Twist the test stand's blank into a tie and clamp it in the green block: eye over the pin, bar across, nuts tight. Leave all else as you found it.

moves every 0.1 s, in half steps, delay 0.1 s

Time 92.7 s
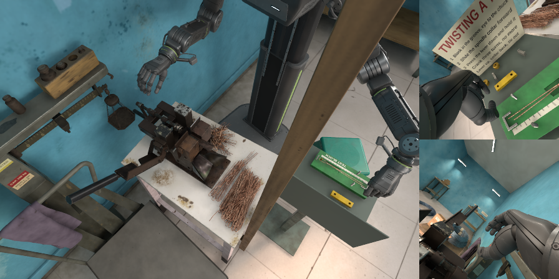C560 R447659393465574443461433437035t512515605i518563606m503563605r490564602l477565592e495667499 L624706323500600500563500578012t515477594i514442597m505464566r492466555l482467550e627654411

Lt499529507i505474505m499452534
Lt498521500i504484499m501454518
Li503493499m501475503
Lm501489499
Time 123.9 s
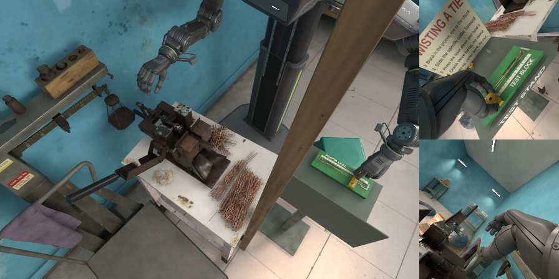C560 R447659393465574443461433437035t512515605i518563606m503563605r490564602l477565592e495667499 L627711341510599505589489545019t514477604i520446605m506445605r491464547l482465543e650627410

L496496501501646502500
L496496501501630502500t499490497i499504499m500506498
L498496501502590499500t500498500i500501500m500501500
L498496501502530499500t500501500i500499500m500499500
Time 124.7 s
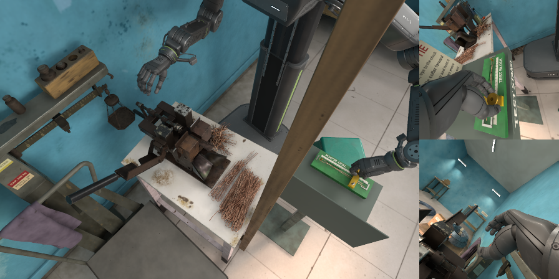C560 R447659393465574443461433437035t512515605i518563606m503563605r490564602l477565592e495667499 L627711340511599501599489511026t514481605i520443605m505442605r491464547l482465543e648628403

L502496501500354500500t499504499i500496500m500496500r500502505l500501502e483552621
L502496501498354501500m500497500r500501503l500502505e465562617
L502498499498354501500t499501500i500498500r500502505e450568605
L502498499498352501500r500501504
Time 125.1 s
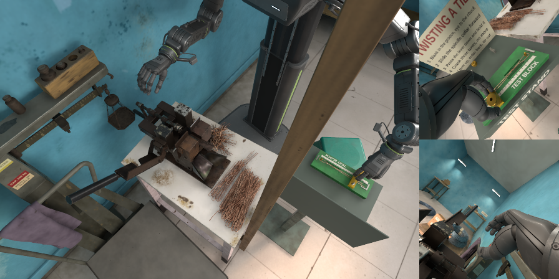C560 R447659393465574443461433437035t512515605i518563606m503563605r490564602l477565592e495667499 L627710341506599509558489580033t513484604i520439605m505438605r492465551l482467547e644637422

L502498499498352501500r500501504
L502498499498352499500r500500502l501500501e401586549
L502500501499352498500r500500501l501500501e426562518
L502500501499350498500l501500501e447544489
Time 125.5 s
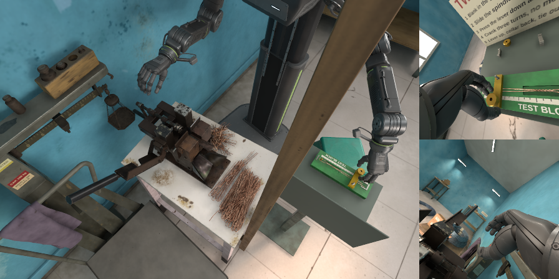C560 R447659393465574443461433437035t512515605i518563606m503563605r490564602l477565592e495667499 L627710341496599511479488597033t513484604i520438605m505438605r492466555l482467548e630651432

L502500501499350496500l500500501e454540467
L502498501499364496500t500496500i500503500m500504500l500500501e474528451
L501494496497398497500t500495500i500504500m500505500l500500501e538478434
L500492494498434499500t500495500i500504500m500505500e621398397
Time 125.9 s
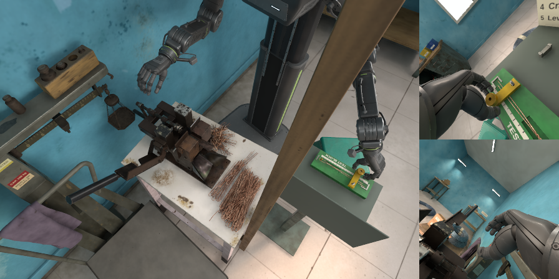C560 R447659393465575443461433437035t512515605i518563606m503563605r490564602l477565592e495667499 L627711340490599505418488555028t513481604i520440605m505441605r492466555l482467549e626655425

L503496503501456498500t500496500i500504500m500505500e640360380
L505502511503464497500t500496500i500504500m500504500e607370382
L504502514504464499500i500504500m500501500e561398397
L502500508502466499500t500494499i500501500m500503499e534422410
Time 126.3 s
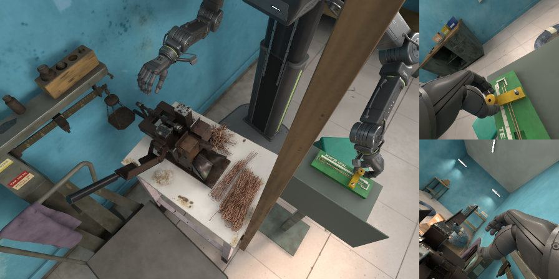C560 R447659393465574443461433437035t512515605i518563606m503563605r490564602l477565592e495667499 L627711340490599503407489534021t513478605i520445605m505444606r492466555l482467550e645634407

L502498506502466499500t500487496i499503499m500506497r500500498l500500498e517436419
L501498504502468499500t501482494i499507498m500510496l501500498e507446428
L501496504502472499500t500483494r500500497e503458441
L501496504500480500500t500482494i499509497m499511496l501499498e499470459
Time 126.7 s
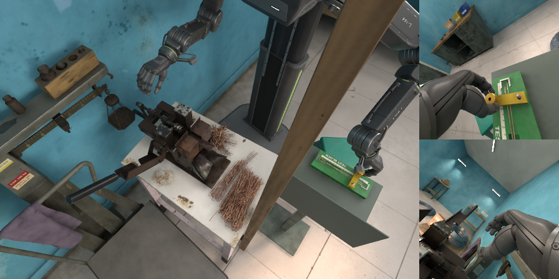C560 R447659393465574443461433437035t512515605i518563606m503563605r490564602l477565592e495667499 L627711340490599501402489516019t514476604i520445605m506444605r492466553l482467548e648625395

L501496504500488500500r500500498
Lr500500498l500500498
Li499507498r500500498l500500498
hold
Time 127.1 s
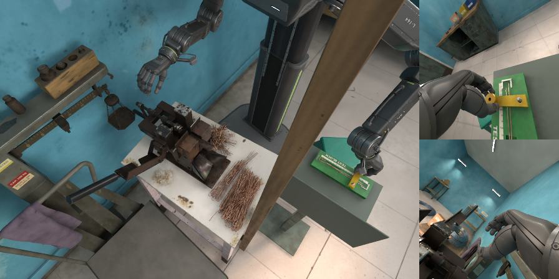C560 R447659393465574443461433437035t512515605i518563606m503563605r490564602l477565592e495667499 L627711340489599501401489511018t514476604i520446605m505444605r492466551l482467545e647623392

Lt500483494i498506498r500500498l500500498
hold
L501498504500506500500t499484495m500510497r500499498l500499499
L501498504500542500500i499507498l500499499e512472497
L501498502500588500500t499483494m500510496e523456510
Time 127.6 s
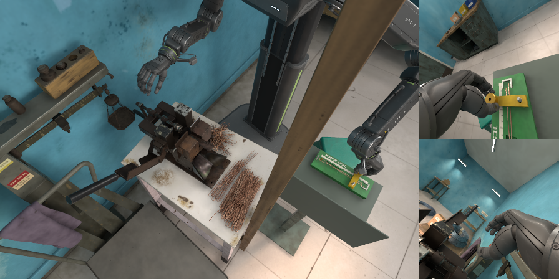C560 R447659393465575443461433437035t512515605i518563606m503563605r490564602l477565592e495667499 L627711340489599501401489512019t514476604i519446605m505445605r492466548l482466544e648622392

L499498502500626500500r500499499l500499499e532468549
L499498502500642500500t498483495i499505499m500508497e531494591
L499498502498648501500e527506607
L501498502498648501500e517510601
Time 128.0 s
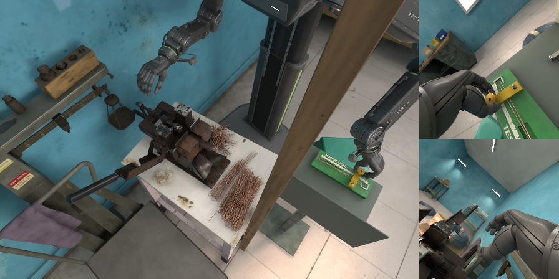C560 R447659393465574443461433437035t512515605i518563606m503563605r490564602l477565592e495667499 L627711340492599509430488571019t514476604i520446605m505445605r492465547l482465543e653618402

L501498502496640499500t498485495r499499499e510510582
L501498502496628499500t498486496e503510559
L500498500496618499500t497487496e501508533
L502498499496610501500e501500510
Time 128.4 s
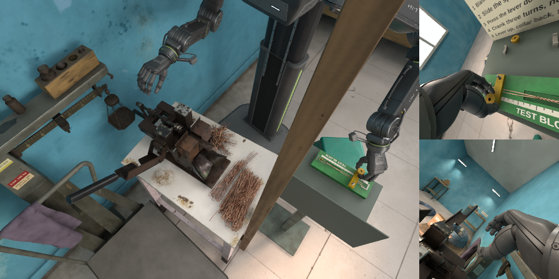C560 R447659393465574443461433437035t512515605i518563606m503563605r490564602l477565592e495667499 L626711341500599512500488599019t514476604i519446605m505444605r491464547l482465542e654619412

L504498499496606501500e498502492
L503498497496606499500e489524497
L501496498496614499500e476556502
L499498498496624501500
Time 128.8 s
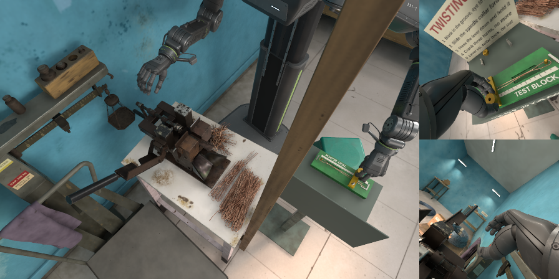C560 R447659393465574443461433437035t512515605i518563606m503563605r490564602l477565592e495667499 L627711341507599510557488581019t514476604i520445605m506445605r491464547l482465542e653622412

L498498499497636505500i500505498m500508497
L498498499499642504500t496487496
L498498499499646502500
L498496501498638501500t497491497i499503499m499505498
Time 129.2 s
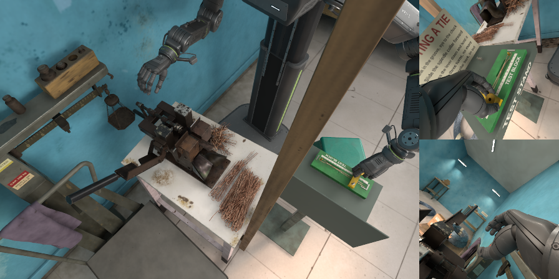C560 R447659393465574443461433437035t512515605i518563606m503563605r490564602l477565592e495667499 L627711341511599503597489520019t514477604i520446604m506445605r491464547l482465542e648628403

L498496499498600501500t499497499i499500500m500501499
L498496499498546501500t501500500i500499500m500499500
L497496497498472501500t500501500i500498500m500498500
L499496496500412500500t499501500i500498500m500498500e514504558
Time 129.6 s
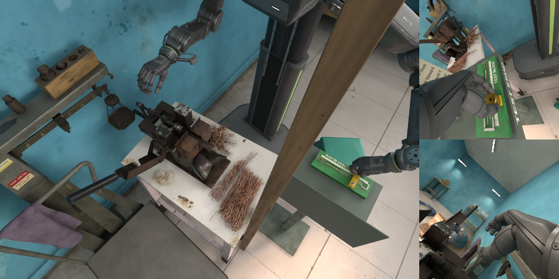C560 R447659393465574443461433437035t512515605i518563606m503563605r490564602l477565592e495667499 L627711341510599497595489471022t516479605i520445605m506444605r491464547l482465542e647628396

L499496498500374500500t498501500i500498500m500497500e514514590
L502496499500358500500t498504499i500495500m500495500r500500501l500500501e501534612
L502496501498354501500t498504499r500501503l500501503e490542619
L502496499496354501500i500496501r500502506l501502505e472556617
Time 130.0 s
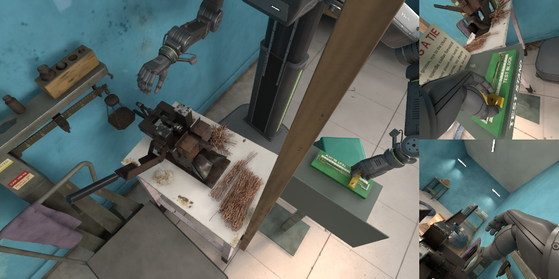C560 R447659393465574443461433437035t512515605i518563606m503563605r490564602l477565592e495667499 L627711340510599505592488537029t514482604i520441605m506440605r491464547l481465543e648632412

L502496499496354501500t499501500r500500504l500501503e454564608
L502498499496354501500r500500502l501502503
L504498499498354499500r500500502l501501502e400600581
L504498501498352499500l501501502e399592556
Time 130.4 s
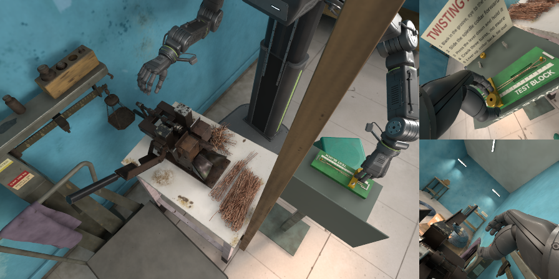C560 R447659393465574443461433437035t512515605i518563606m503563605r490564602l477565592e495667499 L627710340503599511534489593034t513484604i520438606m506438605r491465552l482467547e638643428

L502500501499352498500e420568526
L502500501499352498500r500500502l500500501e447546496
L502500501499352496500e453540471
L504498501499360496500t500498501i500504500m500503500r500501502l500499501e463534454
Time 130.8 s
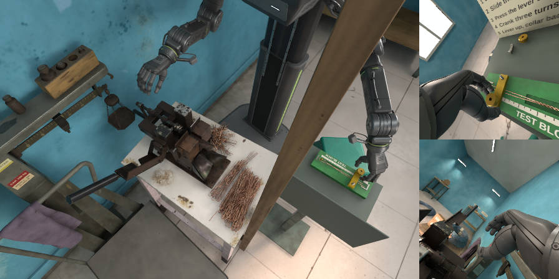C560 R447659393465574443461433437035t512515605i518563606m503563605r490564602l477565592e495667499 L627711340493599510454488588034t513484604i520438606m506438605r491466554l482468549e627653430

L502496499499392496500t500496501i500506500m500505500e508502446
L499492490496430499500t500496500i500506500e598422411
L502496499499456496500t500494500i500505500m500505500e644362382
L505500509501466498500t500494500m500504500e621366387
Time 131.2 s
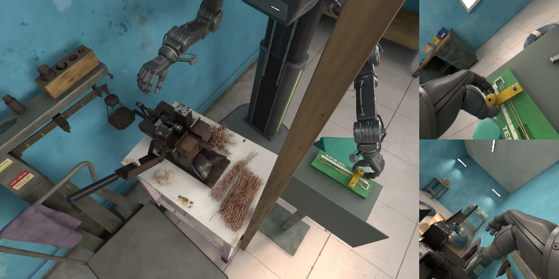C560 R447659393465574443461433437035t512515605i518563606m503563605r490564602l477565592e495667499 L626710339490599503412489547025t513481605i520444606m506443605r491467556l482467550e637646418

L506504515506468498500e572394400
L503502512504468501500t500496499i499503499m500502499r500500499e539422415
L500498506502470499500t499489496i499506498m499506497r500500498l500500498e524434421
L502498506502470499500t499488496r500500497l501500498e514444430
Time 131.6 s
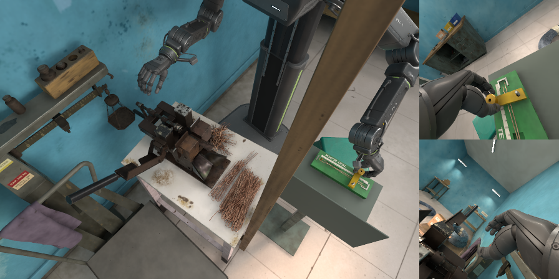C560 R447659393465574443461433437035t512515605i518563606m503563605r490564602l477565592e495667499 L627711340490599502405489530020t514478605i520446605m506444605r491467556l482467550e647630402

L502498506502470499500t498493498i499504499m499505498e506454436
L502498506502474499500t499489497i499506498m500507498r500500497l501500498e501464450
L502496506500480500500t499485496i499507498m500508498e498474463
L501498504500514500500t499484495i499508497m500508497r500500498l500500498
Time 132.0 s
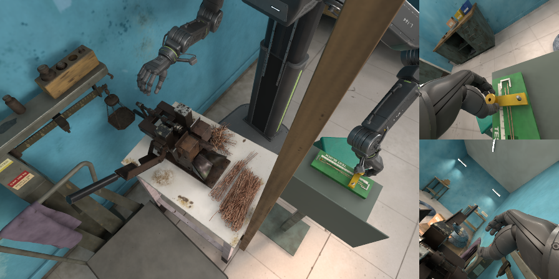C560 R447659393465575443461433437035t512515605i518563606m503563605r490564602l477565592e495667499 L627711340490599501402490514019t514477604i520447605m505444605r492467552l483467547e647624393

L501498502501564502500t499483495i498509498m500509497r500500498l500500498
L499500502501610502500t499485495i498507498r500500498e528470542
L499498502501638502500e531490583
L499498502500646500500t498487496i499506498m499507497r500499498l500499498e525510609
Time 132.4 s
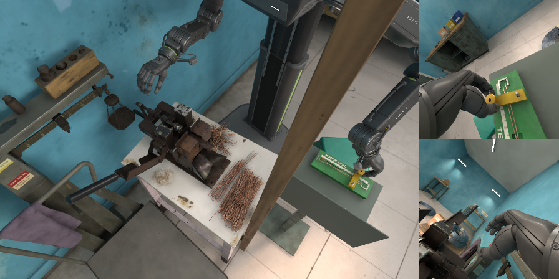C560 R447659393465574443461433437035t512515605i518563606m503563605r490564602l477565592e495667500 L627711340490599505413489548018t514477604i520448605m506445605r492467550l482467545e651619397

L499498504498648499500t498488497i499505499m499506498e519508603
L501498504496644499500t498489497e514500581
L501498504496634499500r500499499l500499499e509496558
L502498501496622501500t497490497e504500536
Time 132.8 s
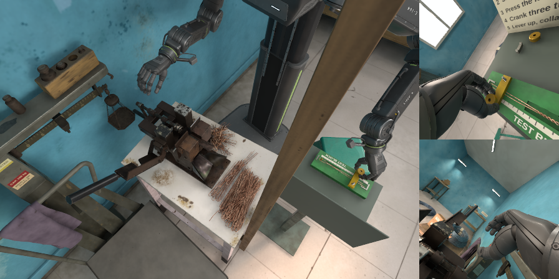C560 R447659393465574443461433437035t512515605i518563606m503563605r490564602l477565592e495667499 L626711340497599512476488596018t514477604i520447606m505445605r492466548l482466543e654619411

L502498501496612499500r500499499e500502516
L504498499496606499500r500499499e499500498
L504498499496604499500t497491497e495512491
L503498497496612501500m500506498r500499499e480546501
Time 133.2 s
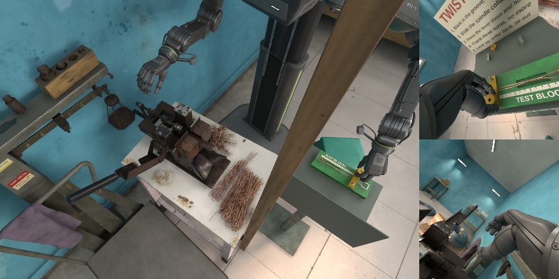C560 R447659393465574443461433437035t512515605i518563606m503563605r490564602l477565592e495667499 L626711341504599511539488591019t514477604i520447606m505445605r492465547l482465543e654620412

L501498498496620501500e472562495
L500498500497632503500t496489497i499506498
L500498500497640503500t496487497i499507498m500506498
L499498498499646502500
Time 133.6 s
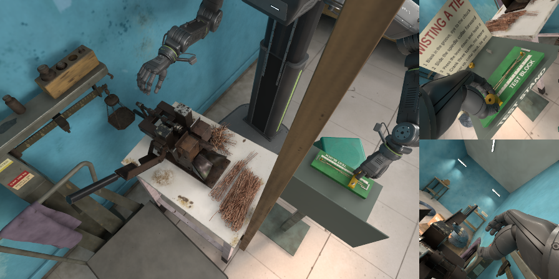C560 R447659393465574443461433437035t512515605i518563606m503563605r490564602l477565592e495667499 L627711341510599507583488555019t514477604i520447606m505445605r492464547l482465543e650627411

L499498498499646502500t497488497i499506498
L499496496499616502500t499495498i500502499m500503499
L499496496498572501500t500500499i500499500m500499500
L499498496498534501500t500501500i500499500
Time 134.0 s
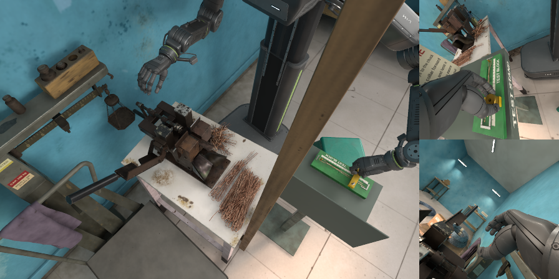C560 R447659393465574443461433437035t512515605i518563606m503563605r490564602l477565592e495667499 L627711341510599498596490474019t515478604i521447605m505445605r492464547l482465543e646628396

Lt498501500i499499500m500498500
Lt499502500i499498500m500497500
Lt499503500i499497500m500495500
Lt499505500i499492499m500495500r500501503l500501503
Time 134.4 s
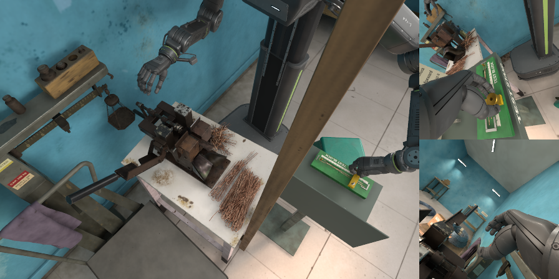C560 R447659393465574443461433437035t512515605i518563606m503563605r490564602l477565592e495667499 L627711340509599496593490466025t514481604i520444606m505442605r492464547l482465543e646628395

Lt499503500
Lt499501500i500496500r500502506l501502505
L499498502500478500500r500501503l500500503
L500496500500434500500l500500503e513500540
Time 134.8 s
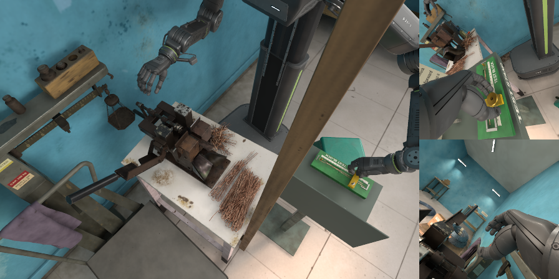C560 R447659393465574443461433437035t512515605i518563606m503563605r490564602l477565592e495667499 L627711340509599496593490466034t513484604i519437605m505438605r492466551l482467547e646628395

L500496500500392500500r500500502
L502496501500366500500e514516598
L502496501500356500500e498538616
L502496501498354501500r500500502l501501501e486548618
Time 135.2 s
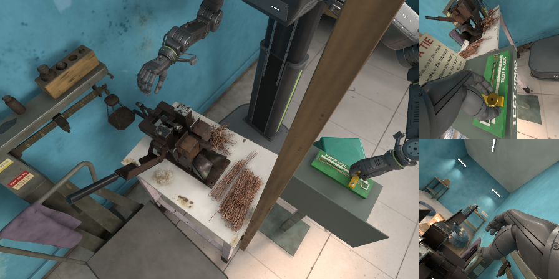C560 R447659393465574443461433437035t512515605i518563606m503563605r490564602l477565592e495667499 L627711340511599503597489523033t513484604i520437605m505438605r492466554l482466549e648630409

L502496499498352501500e467560615
L502496499496352501500e449568605
L501496498496352501500
L502498499496354501500
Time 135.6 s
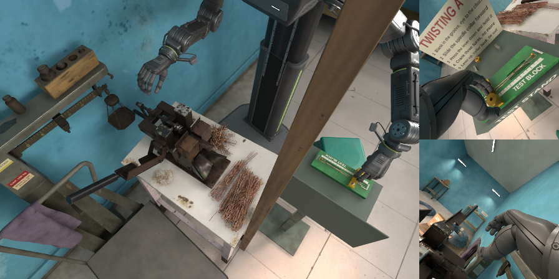C560 R447659393465574443461433437035t512515605i518563606m503563605r490564602l477565592e495667499 L627710340505599510547488587033t513484604i520437605m505438605r492466555l482467550e641641426

L502500501498352501500e403586547
L503500503499352498500e420566517
L502500501499352498500e449544487
L502500501499352496500e455538464
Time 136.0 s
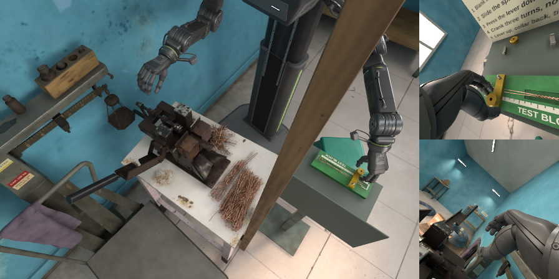C560 R447659393465574443461433437035t512515605i518563606m503563605r490564602l477565592e495667499 L627711341496599511477488597033t513484604i520437605m505438605r492466555l482467550e630651432

L504500501499368496500t500495500i500505500m500505500e463532454
L503494495497402497500e504504447
L498492492498438499500i500505500m500505500e601422415
L500496500499458498500t500496500i500505500m500505500e649364385
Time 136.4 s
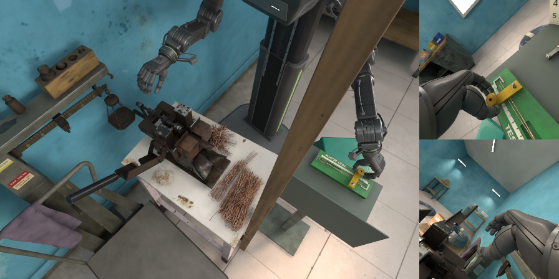C560 R447659393465574443461433437035t512515605i518563606m503563605r490564602l477565592e495667499 L627711340490599504414489550026t513480604i520442605m505442605r492466555l482467550e629653423

L503502510502466499500t500497500i500502500m500501500e634350375
L504506515504466501500t500490498i500505499m500504499r500500498l500500499e581378387
L503502512504466501500t501484495i499507498m500508497l500500498e542410404
L502500508504468501500t500482494i499508497m500509496r500500497e521432418
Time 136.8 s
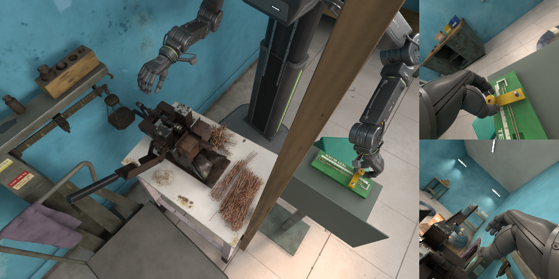C560 R447659393465574443461433437035t512515605i518563606m503563605r490564602l477565592e495667499 L627711340490599502406490532020t514477604i520446605m505444605r492466554l482467549e646632404

L502498508502468499500t500482494i499507498m499511496l501500498e510446429
L502498508502472499500i499507498r500500498l501500498e503456441
L502498508502478499500t499483495r500500498e501468456
L502498506502504499500m500511496r500500498l500500498e505468472
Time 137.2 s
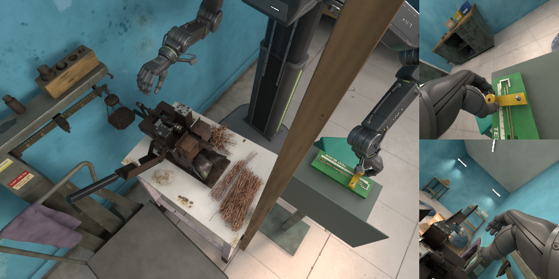C560 R447659393465575443461433437035t512515605i518563606m503563605r490564602l477565592e495667499 L627711340490599501402490515017t515476604i520448605m505444605r492466552l483467547e647624393

L501500504502554499500t498484495i499506498m500510496r500500498l500500498e517458495
L499500504501602502500t498485496m500509497r500500498e526468534
L499500504501634502500t497486496i499504499m500508497r499499498l500499498e530488579
L499500504500644500500t496487496e527506607
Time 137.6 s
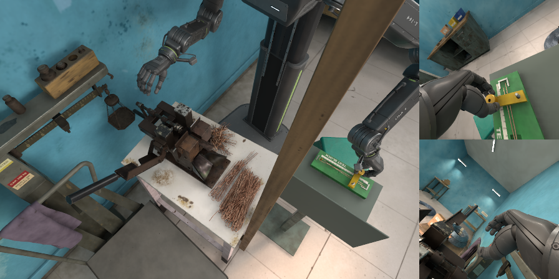C560 R447659393465575443461433437035t512515605i518563606m503563605r490564602l477565592e495667499 L627711340490599505411489544017t515476604i520448605m505445605r492467549l483467545e651619396

L501500504499648498500t496488496e520508604
L501500504498644499500i500504499m500507498r500499499l500499499e516498583
L503500503498636499500e510498559
L503500503498624499500r500499499e507496540
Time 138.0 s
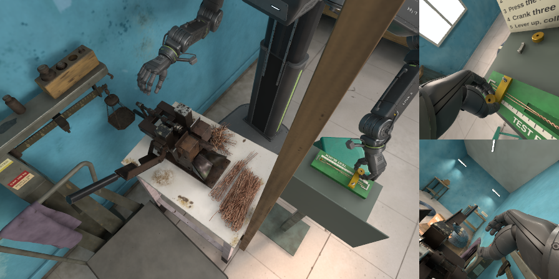C560 R447659393465574443461433437035t512515605i518563606m503563605r490564602l477565592e495667499 L626711340496599512472488595018t515476604i520448605m505444605r492465548l482466543e654619410

L505500503496614501500t495488496m500508497r500499499e501500520
L504498501496606501500e500498500
L506498498496602501500e497504490
L505498497496606499500e485536500
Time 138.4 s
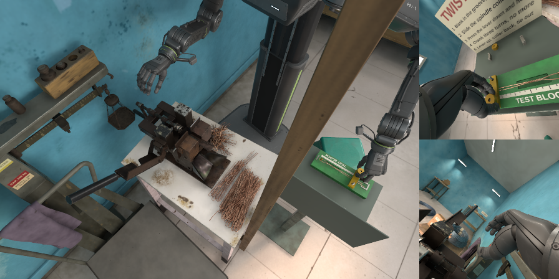C560 R447659393465574443461433437035t512515605i518563606m503563605r490564602l477565592e495667499 L626711341504599512536488593018t514476604i520448605m505444605r492464547l482465543e654619412

L503498497496614501500e473562499
L501498498497626503500t495487496i499505498
L499500498497638505500t495486496
L499500498499644502500
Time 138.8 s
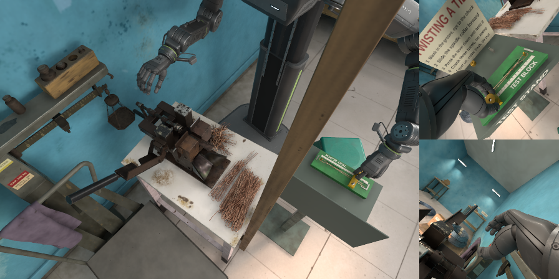C560 R447659393465574443461433437035t512515605i518563606m503563605r490564602l477565592e495667499 L627711341510599506585488552018t515476604i520447605m505444605r492464547l482465543e650628409

L499498496499648502500t495485496m500509497
L499498496498628501500t497492498i499503500m500505499
L498498494499586502500t500499500i500500501m500501500
L498498494498522501500t500501500i500499500m500499500
